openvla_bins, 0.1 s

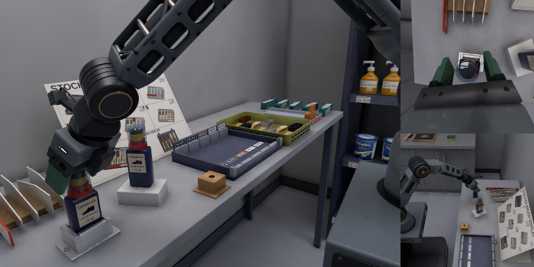R -226 72 493, -50 72 49, 42 -30 86, 62. Base. Camera 346, -4 -95 -30

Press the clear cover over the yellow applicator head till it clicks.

129 123 126 128 128 128 167 128 128 128
